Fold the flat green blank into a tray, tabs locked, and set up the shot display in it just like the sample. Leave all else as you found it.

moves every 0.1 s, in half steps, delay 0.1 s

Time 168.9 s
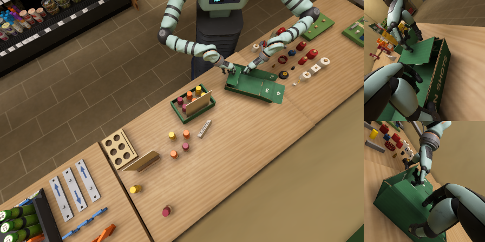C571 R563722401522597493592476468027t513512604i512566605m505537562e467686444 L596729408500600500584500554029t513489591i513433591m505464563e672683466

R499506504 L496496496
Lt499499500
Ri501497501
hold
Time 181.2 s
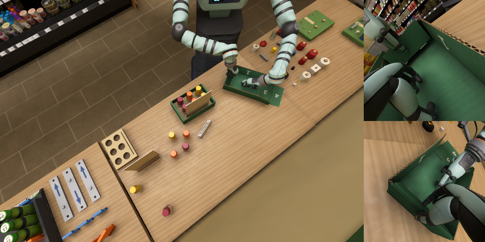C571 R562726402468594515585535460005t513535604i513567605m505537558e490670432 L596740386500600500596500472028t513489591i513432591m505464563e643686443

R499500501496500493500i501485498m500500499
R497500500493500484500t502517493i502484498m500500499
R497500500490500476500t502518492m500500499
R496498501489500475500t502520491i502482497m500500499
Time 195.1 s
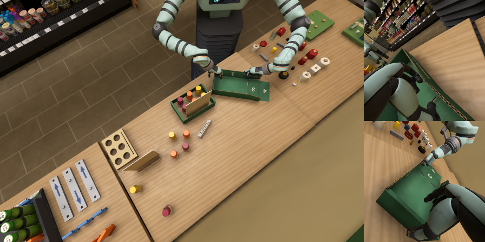C571 R541718394499600500598501478039t513507604i513579606m505537561e461675443 L599729399500600501596500471028t513489591i513432591m505464563e657684450

R547498504i500496500m500500501 L507496535
R559502506i500496500 L507496533
R559512506i500496500 L503492520
R551528506 L500484506
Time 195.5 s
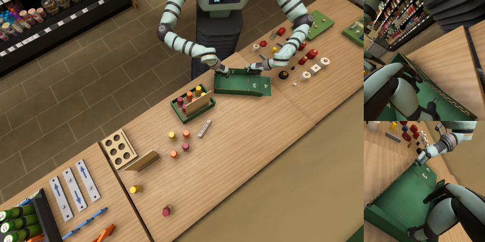C571 R552719394498600501598502479037t513506604i513574605m505537562e468675439 L600729405501600500596500471028t513489591i513432591m505464563e662684455

R530546504 L497464500
R508558503 L501450501500498500500
R500556503 L527462513500490500500
R499546504 L557480526500482500500
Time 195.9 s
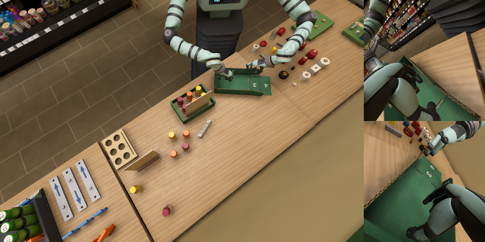C571 R557730394498600501598502479036t513506604i513572605m505537562e475681439 L601722405500600500596500473028t513489591i513432591m505464563e664680454

R507534504 L572488533500478500500
R510526501 L575490535500476500500
R507518501 L559492528500480500500
R500518503500500500500 L541494518500488500500
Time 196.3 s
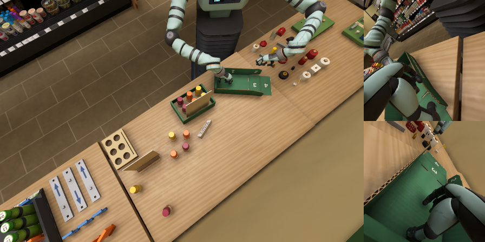C571 R559736394499600500598501478034t513506604i513570605m505537562e477685440 L617719412500600500599500490028t513489591i513432591m505464563e676676467

R496520501 L521496507503494500500
Ri500504501
Ri500505501 L499500499
hold
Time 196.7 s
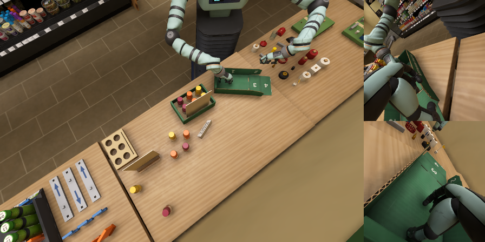C571 R559736394500600500598500478034t513506604i512569605m505537562e478686440 L621719414500600501600500494028t513489591i513432591m505464563e680674471

Rt500501501i500506501
Ri500507501
L500498497
Ri501508500 L501498496
Ri501509500
hold
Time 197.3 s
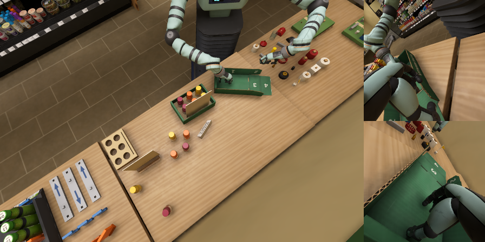C571 R559736394501600500598500478033t513507605i512569606m505537562e478686440 L621719414500600501600500494028t513489591i513432591m505464563e679674471

Ri501510500
hold
Rt500500499i500511499 L503512503e503498506
R499524501 L511536509500498500500
Rt499499499i500511499 L511554509
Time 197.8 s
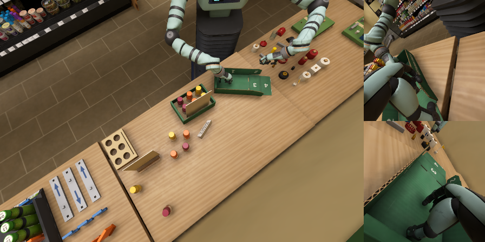C571 R559736394501600500598499478033t513507605i513570606m505537562e478686440 L621721414500600501600500494028t513489591i513432591m505464563e680674472

Ri500512499 L507560501
L503542477
L502514445
Ri500513499 L496496431
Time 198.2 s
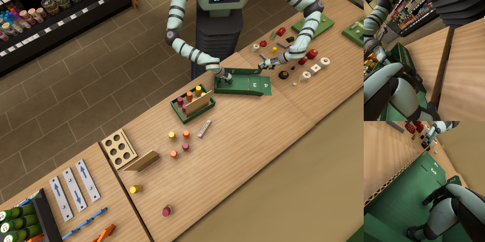C571 R559736394501600500598499478034t513507604i513570605m505537562e478686440 L623732412500600501600500495028t513489591i513432591m505464563e678680472

Rt499499501 L483492435
Ri500514499 L469494446
L452494457
L439496476
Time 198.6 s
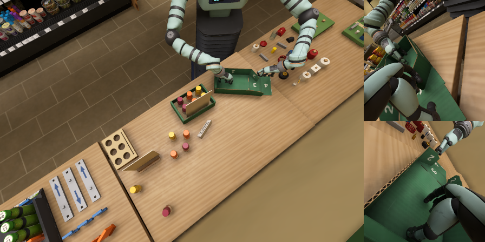C571 R559737394499600500598501478041t513506604i513580605m505537562e478686440 L618731399500600501600500494028t513489591i513433591m505464563e669682461

Rt500509500i500492501m500500499 L428496496
Rt501520498i501478500m500500497 L432498514
Rt502532494i502466497 L445500530
Rt503536493i503461496m500500497 L462500538
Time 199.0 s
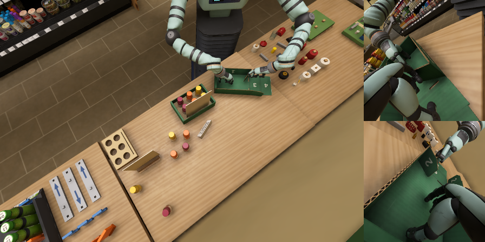C571 R559737394499600500598501478038t513507604i513579605m505537561e478686440 L604731399500600501600500495028t513489591i513433591m505464563e664684456

Rt502524495i503468495m500500497 L474500540
Rt498480503i500499500m500500503 L484498532
Rt498470506i499512501 L491490517500500500500
Rt498474504i498521503 L503472489
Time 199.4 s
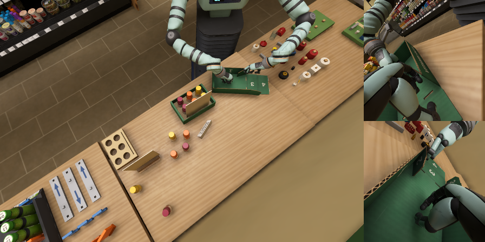C571 R560737394501600500598499478005t514529601i514556603m505537560e478686440 L599731406500600501600500495028t513489591i513432591m505464563e666685459

Rt499476502i499523501 L521450456
Rt499476501i499524500 L533452434500492500500
Rt499478500i499525500 L536474422500478500500
Rt499479499i499521499 L540488412500466500500
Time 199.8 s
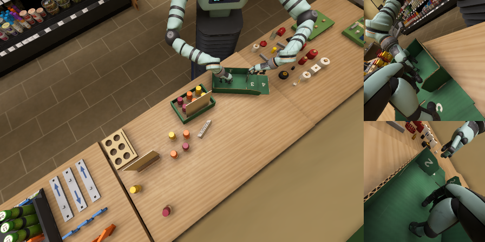C571 R559736394500600500598500478027t514513604i513568605m505537562e478686440 L604722396500600501600500500028t513489591i513432591m505464563e665680455

Rt498483498i499518498 L545492398499458499500
Rt499500500 L548502393499454499500
Rt500509501 L548516395499454499500
Rt501510501i499515498 L541536422499464499500
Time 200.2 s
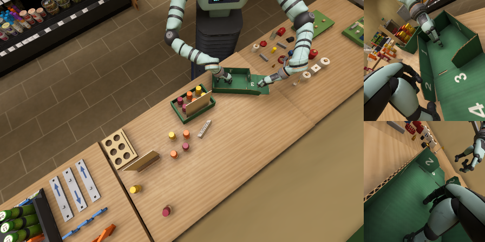C571 R558737395502600500598498479047t512496603i513575605m505537562e477686441 L613722375500600501595500531028t513489591i513432591m505464563e658678449

Rt501512501i500499500 L523558466499482499500
Rt500515501i500490502 L510552513
Rt501516501i501486502 L507522552497498500500
Rt501517500i501483502 L501498572
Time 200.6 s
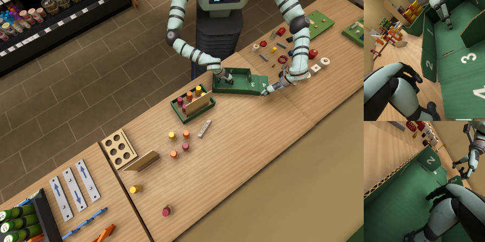C571 R559737394498600501598502478051t512498604i512587603m505537562e478685440 L618732371500600501591500542028t513489591i513432591m505464563e654681447

Rt502517500i501481502 L489494571
Rt502517500i501480502 L472496557e537496531
Rt503516500i502480501 L459498544
Ri502480501 L448498530
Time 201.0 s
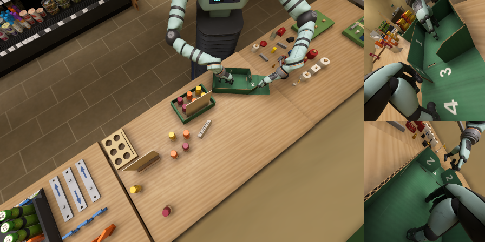C571 R560737394499600500598501478040t512505604i511580604m505537562e478686440 L615731385500600500590500543028t513489591i513433591m505464563e666682457

Ri502480500 L439498515
Rt502511500i502481500 L436500498501500499500
Rt501509500i502482499 L438500477
Rt501507500 L448500465
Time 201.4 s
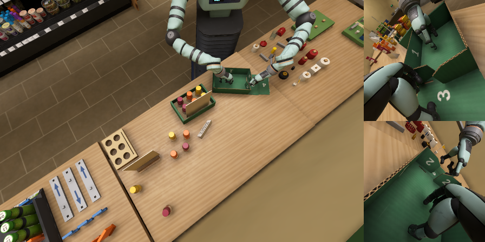C571 R560736394500600500598500478031t513512604i512573605m505537562e478686440 L602731387500600500591500543028t513489591i513433591m505464563e664682456

Rt501505500i502485499 L462500459
Rt501504500 L479498467
Rt501503501i502489500 L490490484
Rt501502500 L507474510
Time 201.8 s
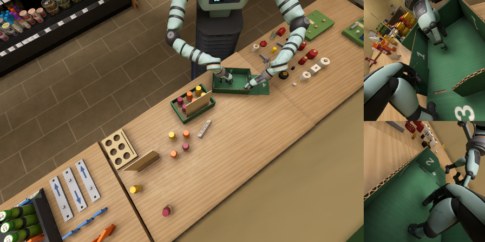C571 R560736394500600500598500478027t514512604i513566605m505537562e478686440 L595731380500600501591499542028t513489591i513434591m505464563e655683449

Rt500500501i501495501 L528452537
Rt499499500i500498500 L551450543500512503500i500499500
Rt499498501i500500501 L569466527499532507500
Rt499497500i500502501 L581478510499546510500
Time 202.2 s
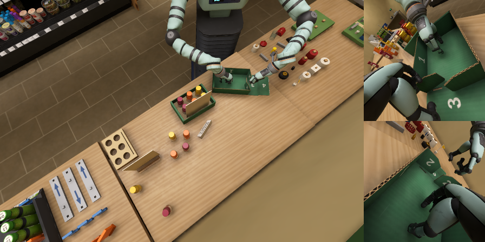C571 R560736394500600500598500478025t514512605i514563605m505537562e478686440 L603722386499600500593501536028t513489591i513432591m505464563e663679453

Rt499496500i500504501 L588484506499552513500
Rt499495500i500506501 L586504504499550513500
Rt499494500i500508501 L581542502500542508500
Rt499492500i500510500 L562564500500528506500
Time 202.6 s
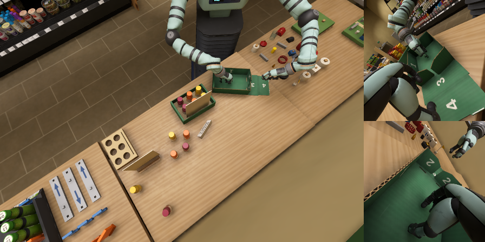C571 R560736394500600500598500478025t513512604i513563605m505537562e478686440 L622722387490599500599510500028t513489591i513432591m505464563e665679455

Rt499491500i500511500 L537564500501512501500
Rt499490500i500513500 L517546500501504499500
Rt498489500i499515500 L506522500
Rt498488500i499516500
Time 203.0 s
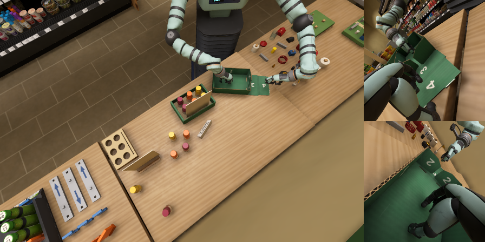C571 R559736394500600500598500478026t514512604i514564605m505537562e478686440 L629734387487599502599513491028t513489591i513432591m505464563e660683452

Rt498488500i499518500
Rt499489500i499519500
Rt499490499i499520499
Ri498520499 L497502500
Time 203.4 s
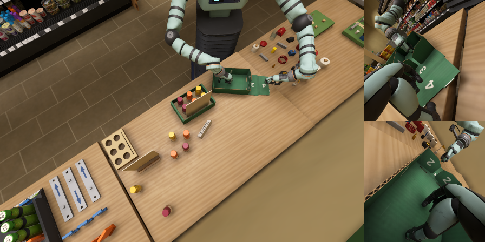C571 R559736394500600500598500478037t512501605i513566605m505537562e478686440 L629734387488599502599512491028t513489591i513432591m505464563e660683452

R499526501t500504500i498521498 L484516499500502500500
R501528501t500507500i498521498 L473530499
R501530499t501508501i499522498 L479530499500502500500
R501532499t501509501i499523498 L489522500
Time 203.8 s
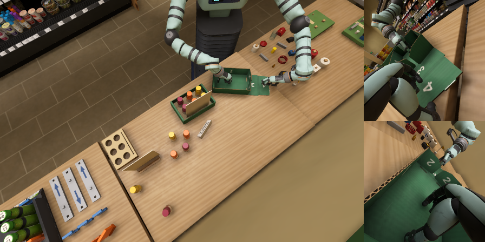C571 R558736395502600500598498479040t512500604i513568605m505537562e477687441 L624738388488599502599512490028t513489591i513432591m505464563e658685452

Rt501510500i499523497 L487512499
R503534500t501510500i499519496 L484506499
Rt501513501i500492501 L482504499
Rt502515500i501486502 L480502500
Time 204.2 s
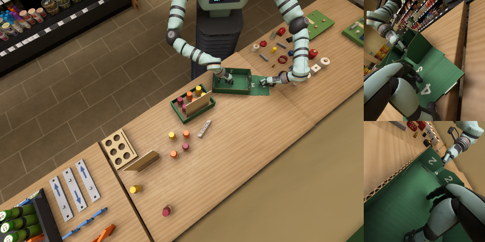C571 R559737394497600500598503479051t512499604i512589603m505537562e479686440 L622740388489599501599511490029t513490591i513432591m505464563e657687452

Rt502516500i501482502 L483502500
Rt503518500i502480502 L486502500t499497499
Rt503518500i502478502 L489500500t499496499
Rt503520500i502476502 L489496500t499495499
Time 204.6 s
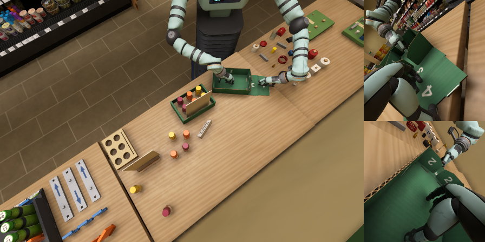C571 R560737394498600500598502479049t512500604i511585603m505537562e479686440 L621740388489599501599511490032t513492591i513432591m505464563e657687452

Rt503521499i502475501 L489492500t499494498
Rt503522499i502473501 L487486499
Rt503523498i503473500 L487480499t499493497
Rt502519498i503478499 L489476500
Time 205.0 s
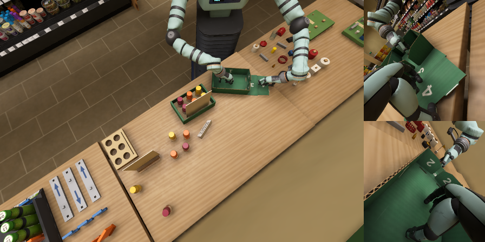C571 R560736394500600500598500478035t513507604i512573604m505537562e478686440 L620738388489599501599511490029t513490591i513432591m505464563e657687452

Ri502484499 L489476500
Rt500508499i501491500 L487474499
Rt500502501i501498502 L480468500500498503500
Rt499497502i500505503 L473464501501496504500
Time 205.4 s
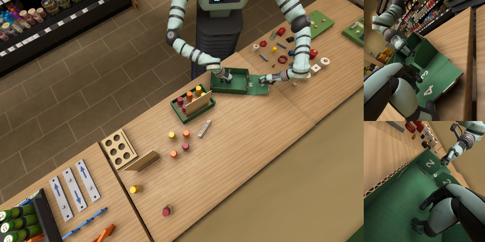C571 R560737394500600500598500478010t515522602i514553603m505537562e478686440 L618733388488599501599512490026t513487590i513432591m505464563e659685452

R492528503t498492503i499511504 L466460500501498507500t500499499
R492526503t498489503i499516504 L462454501501500510500t500501500
R493524501t497485503i498520503 L458452503501500513500t501503501e501484496
R494522503t497481502i498524502 L452452503501500513500e499486493
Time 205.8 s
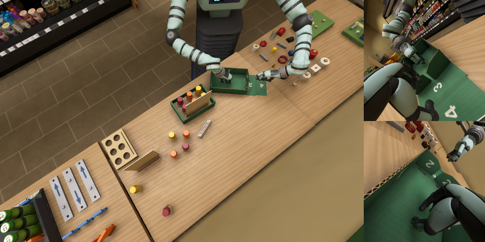C571 R559737394500600500598500478009t515523603i515552604m505537562e478686440 L611724389482598502598518492025t512486589i513432591m505464563e660683452

R494522503t497478501i498528501 L445456504501500513500
Rt497477500i498529500 L441466506503500514500t500501500
Rt497478500i498530499 L436474504501500516500
Rt497482499i498530498 L434484504501500516500
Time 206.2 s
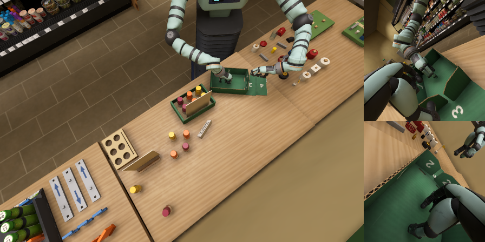C571 R559736395500600500598500478028t513508605i514561605m505537562e478686440 L598715390473596503596527492028t513488590i513432591m505464563e659682451

Rt499492499i498531497 L432496506501500516500t500501500
Rt501505500i498531496 L435506506501500513500
Rt502510501i498529495 L442516504501500513500
Rt502510501 L452522503501500510500
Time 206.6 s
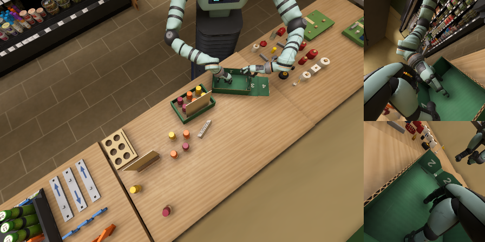C571 R558737395501600500598499479052t511496604i512585604m505537562e477686441 L583714392463593504593537492028t513489590i513432591m505464563e654686449

Rt502513501i501489502 L470514501500500506500
Rt502516501i501480504 L493494501
Rt502519501i502477504 L530462499499500496500
Rt502520500i502476503 L565438494499500493500
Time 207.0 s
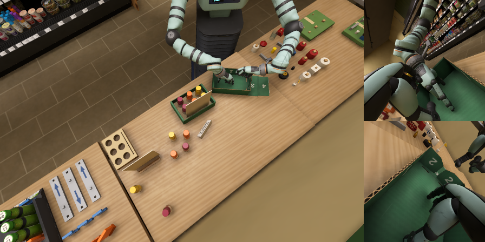C571 R559737394498600501598502478054t512496604i511589602m505537562e479685440 L579715392460592504591540492028t513489590i513432591m505464563e650689449

Rt502520500i502476502 L588446492501498493500
Rt502520499i502476501 L598466490501498493500
Rt502518499i502477500 L602484489500498494500
Rt502516499i502478500 L606496490500498494500
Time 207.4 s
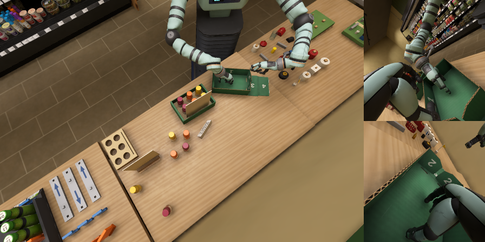C571 R559737394499600500598501478039t513506604i512577604m505537562e478686440 L599705390465594503593535493028t513489590i513432591m505464563e659681451

Ri502479499 L607510492500500494500e525478511
L602520492500500494500e513488507
Rt501507500 L583518493500500494500e500502503
Rt500504500i502485499 L558514496e494506497
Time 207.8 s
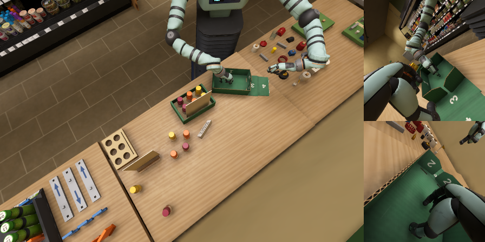C571 R560736394500600500598500478025t514515603i512569605m505537562e478686440 L622708388468595502594532494028t513489590i513432591m505464563e665677454

Rt500502501i502487500 L528508497e493506496
Rt500500501i502488500
Rt499498501i502489500 L497500500
Rt499497501i502490500
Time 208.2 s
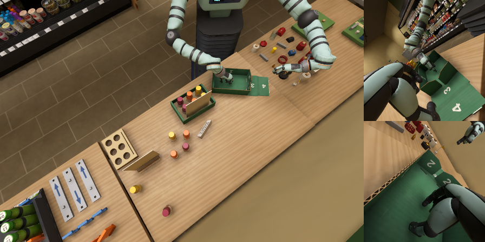C571 R560736394501600500598499478025t514515604i513567605m505537562e478686440 L628710387469595502595531494028t513489590i513432591m505464563e664678454

Rt499495501i502491500
Rt499493501i502492500
Rt499492501i502494500 L494498500
Rt498490500i502495500
Rt498489500i502496500 L496498499
Rt497487500i501497500
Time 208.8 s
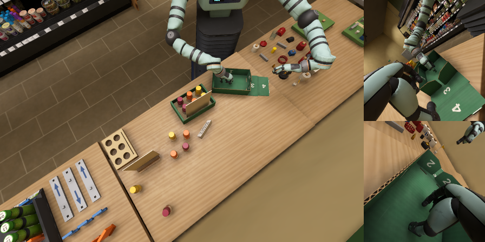C571 R560736394500600500598500478025t514515605i513567605m505537562e478686440 L628710388469595502595531493028t513489590i513432591m505464563e664678454

Rt497486500i501498501
Rt497484500i501499501
Rt497484499i501500500
Rt498488499i502500501
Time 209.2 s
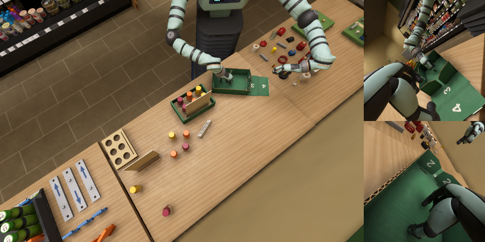C571 R560736394500600500598500478031t513508605i513567606m505537562e478686440 L628710387469595502595531494028t513489590i513432591m505464563e664678454

Ri502500501 L497502500
R499524501t499496499i501501500 L490524499500502492500
R504524501t501506500i501501500 L484554496499504482500
R503524503t502509500i501503500 L479588493499506476500
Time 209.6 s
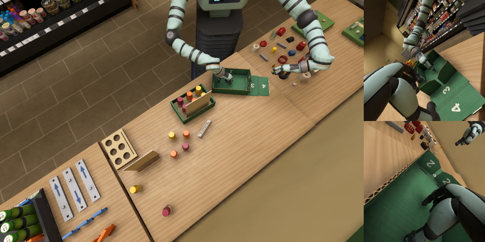C571 R560736394502600500598498478043t511497604i513568605m505537562e478686440 L627712387472596503596529493028t513489590i513432591m505464563e663679453

R500522503t502510501i501505501 L477610494497506475500
R500522503t502510501i501506501 L487598496497504483500
Rt501510501i500507501 L499574499499502493500
R500524503t502511500i500508501 L500548500500500497500
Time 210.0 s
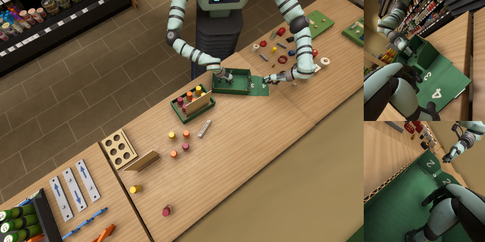C571 R560736394501600500598499478038t512501604i514567605m505537562e479686440 L623733386487599502598513489028t513489590i513432591m505464563e657686451

R500526503t502511500i500510501 L497528500
R500528503i500511501 L489512500
R500530503t502509500i500512500 L483504500
Rt501508500i500513500 L483504500
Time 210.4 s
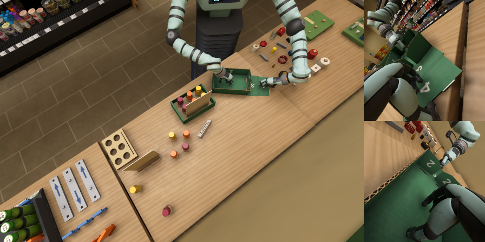C571 R560736394501600500598499478033t513506604i513567605m505537562e479686440 L622740387488599502599512489028t513489590i513432591m505464563e654689451

Ri500514500 L483504500
Ri500515500 L483504500t500498500
Ri500517499 L483504500t500496499
Ri500519499 Lt500495499
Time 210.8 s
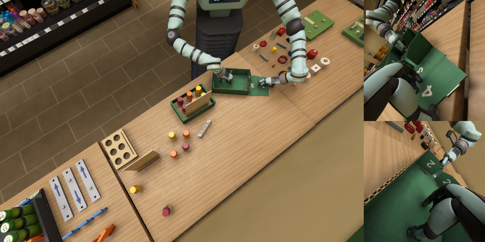C571 R560736394501600500598499478031t513508604i513565605m505537562e479686440 L620740387489599501599511489032t513493591i513432591m505464563e654689451

Rt501505501i500520499 Lt500493499
Rt501504501i500521499
Ri500523498 Lt500492498
Rt501503500i501524497 L486506500t499491498
Rt501502500i501525497 Lt499490497
Rt501502500i501520496 Lt499490497
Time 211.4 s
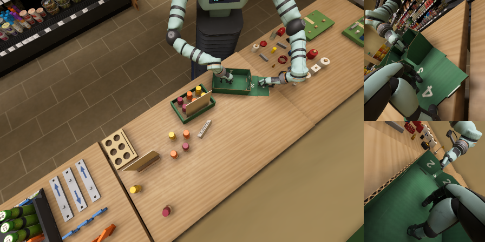C571 R560736394500600500598500478033t513509605i513571606m505537562e479686440 L620740387490599501599511489032t513493591i513432591m505464563e654689451

Ri500493501 L486502500t499492497
Rt502511501i499485502 L487498501t499494498
Rt502512501i499482503 L487496501
Rt502515501i499480502 L489494500t499495498
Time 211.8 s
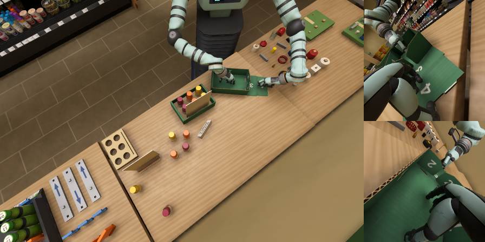C571 R561737394498600501598502479051t512499604i513588603m505537562e480686439 L620740387489599502599511489027t513487590i513432591m505464563e654689451

Rt502517500i500480501 L492492500
Rt501518500i501480501 L494492500t500499499
Rt501518500i502481501 L496492499
Rt501516500i502484501 L496492499t500501500
